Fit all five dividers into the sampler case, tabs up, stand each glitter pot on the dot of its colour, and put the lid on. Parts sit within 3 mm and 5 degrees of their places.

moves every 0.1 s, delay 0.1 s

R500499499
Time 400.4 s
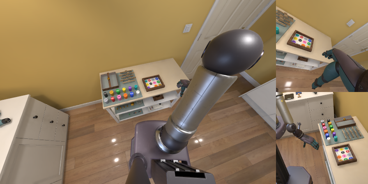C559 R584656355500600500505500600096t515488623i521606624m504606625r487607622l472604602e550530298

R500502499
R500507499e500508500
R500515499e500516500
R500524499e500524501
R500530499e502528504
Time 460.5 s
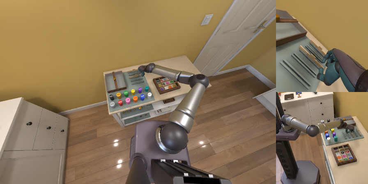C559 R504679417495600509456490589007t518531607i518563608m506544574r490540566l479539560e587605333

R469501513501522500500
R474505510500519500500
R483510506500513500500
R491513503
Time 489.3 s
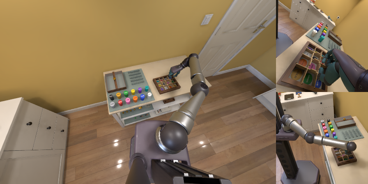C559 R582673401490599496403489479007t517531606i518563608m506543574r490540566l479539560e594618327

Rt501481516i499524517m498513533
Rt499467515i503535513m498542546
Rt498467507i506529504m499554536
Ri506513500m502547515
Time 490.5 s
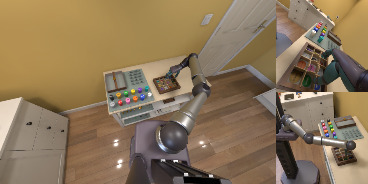C559 R579672400490599496402489481077t515502624i524594626m507595625r490540566l479539560e596618325

R441497479501510499500t500507500i500489500m500488500e527512468
R436498477501511499500t500506500i500496500m500495500e522512471
R434498476501511499500t500501500e517507477
R433499476500511500500t500509500i500497500m500496500r500500499l500500499e512506482
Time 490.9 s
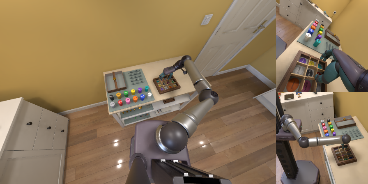C559 R561671394492600498401492491058t515511624i524584626m506584625r490540566l479539560e604621315

R433499476500511500500t500501500i500497500m500497500r500500501e508504488
R434499477500511500500t500510499i500494500m500494499r500500499e504502494
R434499477501511499500t500497500i500500499m500500499r500500501l501500500e502497498
R434499477501511499500i500501500m500501500e499494503
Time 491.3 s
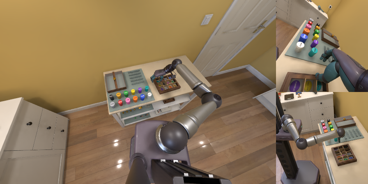C559 R539671387493600499400493504047t515518624i524580626m506580625r490540565l478539559e608622311

R434499476501511499500e495491509
R434499477500511499500e492490513
R434499477500510499500
R434499477500510499500
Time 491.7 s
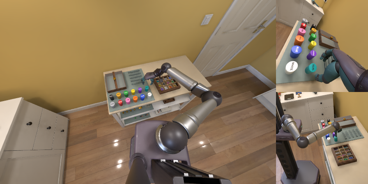C559 R517671380495600500402495517054t515512625i524582626m506582625r490540566l479539559e607619313

R435499476500511499500e479477527
R435499476500511499500e475474530
R435499476500511500500e469473532
R435499477500511499500e462472535
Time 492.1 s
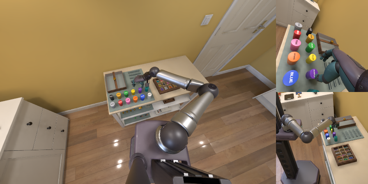C559 R495671372497600500404497529054t515512625i524582626m506582625r490540566l479539559e601611321

R435498477500511499500e455475536
R434498477500511499500e450481536
R435499477500511499500e446486534
R436499477500511499500e441492532
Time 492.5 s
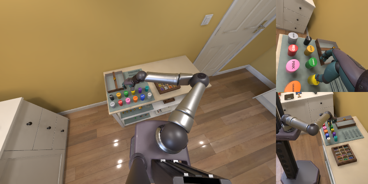C559 R473671365499600500409499540054t515512625i524582626m506582625r490540566l479539559e587603334

R443501480500510500500e447498526
R453503483500508500500e454502520
R470508489e467508513
R485511493500503500500
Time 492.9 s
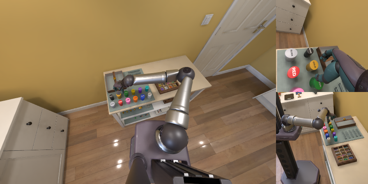C559 R455671359500600499413500550054t515512625i524582626m506582625r490540566l479539559e569600343

R495510497
R500508498
R500504499501500500500
R501502499
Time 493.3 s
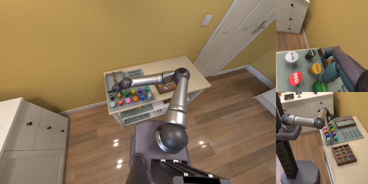C559 R452676358500600499414500551054t515512625i524582626m506582625r490540566l479539559e564604345

R501501499
hold
hold
hold
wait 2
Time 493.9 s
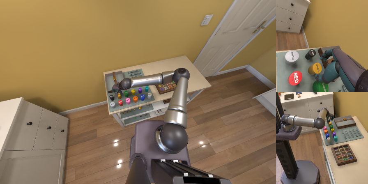C559 R452676358500600500414500551054t515512625i524582626m506582625r490540566l479539559e564604345

R502499499
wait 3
R502508498
R503517497t500505500i500495500m500495500
R503523497
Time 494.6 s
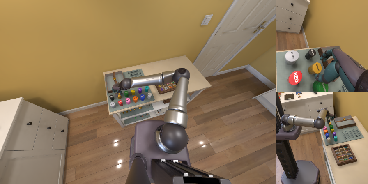C559 R452677358500600500414500551054t515512625i524582626m506582625r490540566l479539559e564604345

R502522498t500505500i500495500m500495500e500516501
R501515499t500504500i500495500m500495500e501514500
Rt500504500i500495500m500495500e500509500
Rt500504500i500494500m500495500
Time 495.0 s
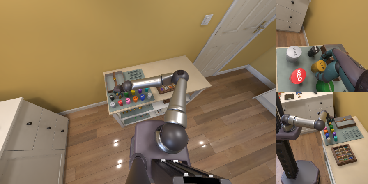C559 R453684357500600500414500551042t515518625i524575626m506575625r490540566l479539559e564609345

Rt500504500i500494500m500495500
Rt500507499i499496499m500497499
Rt502524494i499489497m500491497r500500497l500501498
Rt504539485i498482494m499484493l500500497
Rt505543482i498479493m499481492r500500497
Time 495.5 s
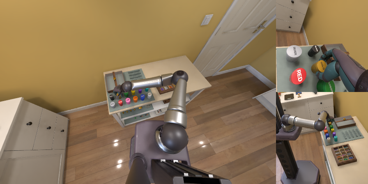C559 R453684357500600500414500551034t515521624i524571625m506571625r490540565l479539558e564610345

R501493499t505542482i497477493m499479492r500500497l501500498
R501481499r500500497l501501498
R502465499r500500497l501501498
R504451500r500500497l500500498e506469496
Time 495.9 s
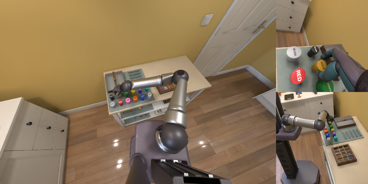C559 R453681357500600500414500551033t515523624i525571625m506571625r490540561l479540555e564608345

R516450502500499500500e520468490
R536461507i497476492r500501497l500500498e538475482
R555477512e553484474
R566489514e560493468
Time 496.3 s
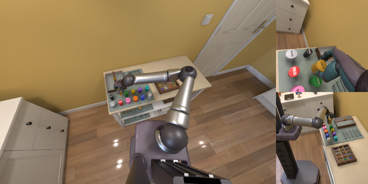C559 R460666359500600500414500551033t516523624i525571625m506571625r491541558l479540553e570598342

R570496515r499501499l500501499e561497463
R571499515e557502460
R571500515499499500500e554504457
R571500515i496476492r500501499l500501499e550507455
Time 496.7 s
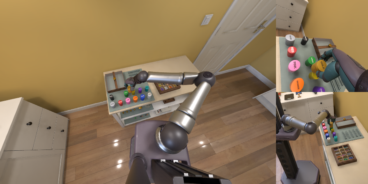C559 R483665364500600500414500551033t515523624i525571625m506571625r490542557l478541552e590596330

R571499516e544510455
R571499516e541514454
R571499516e536516455
R570500515e530517457
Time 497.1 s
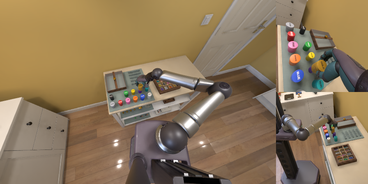C559 R506665370500600499413500550033t516523624i525571625m506571625r490542556l478542551e605600315

R570500516500499500500e526518459
R570500515e520519464
R570499516e517518467
R570500516e513516472
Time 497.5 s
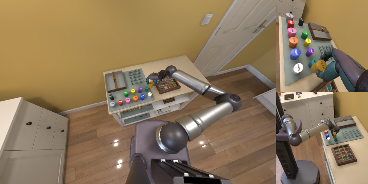C559 R530664375499600500413499549033t516523624i525571625m506571625r490542556l478542551e615605301

R570500516e510514476
R570500515e507514481
R570499515e505512485
R570499515e503508491
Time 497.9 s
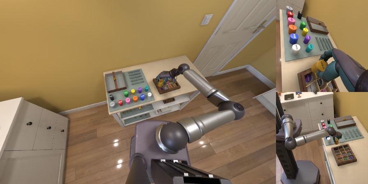C559 R554665381499600499413499549033t516523624i525571625m506571625r490542556l478542551e618611292

R570499516500499499500e501507496
R570500515e499507502
R566499514
R560499513
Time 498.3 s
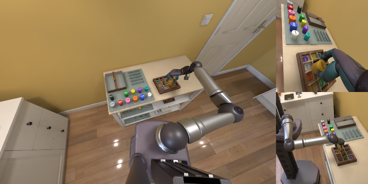C559 R578666386499600499413500548033t516523624i525571625m506571625r490542556l478542551e619615289

R547501510500500500500
R532504507
R517506503
R507507501
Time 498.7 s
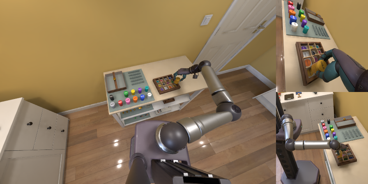C559 R593667390499600499412499548033t516523624i525571625m506571625r490542556l478542551e618616291

R501505500
R500503500
R499501499
R499500499
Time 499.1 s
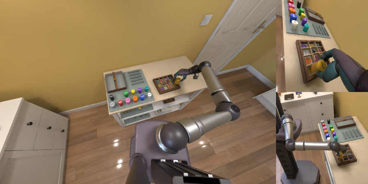C559 R594669390499600499412500548033t516523624i525571625m506571625r490542556l478542551e618616292

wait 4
R497499499
Re500503500
hold
hold
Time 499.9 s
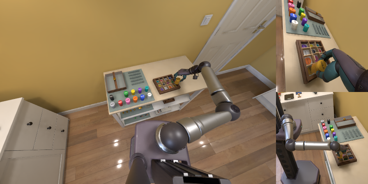C559 R594669390499600499413500548033t516523624i525571625m506571625r490542556l478542551e618616292

hold
hold
hold
R500511500
R500522500
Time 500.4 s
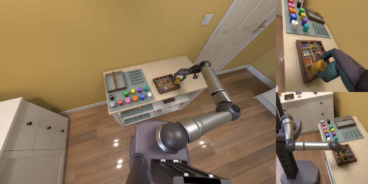C559 R594668390499600499413500548033t516523624i525571625m506571625r490542556l478542551e618616292

R500533500
R500535500e496521502
R499531500
R499524499
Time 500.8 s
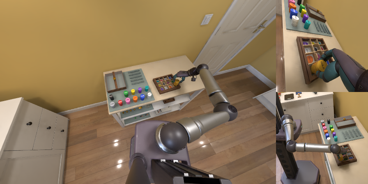C559 R594677390499600499413500548033t516523624i525571625m506571625r490542556l478542551e617620293

R499514499t504541483i496475492m500478491r500501500
hold
hold
hold
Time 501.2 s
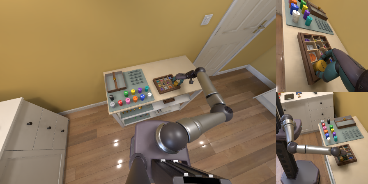C559 R594684390499600499412500548033t515523624i525571625m507571625r490543556l478542551e616625293

Rt502522494i498487497m499489496
Rt500501500i500499500m500499500
Rt500498500i500502500m500502500
Rt500497500i500504500m500504500
Rt500491499i499509500m500509500r500499502l500499501
Ri499509500m499509500r500500504l501497503
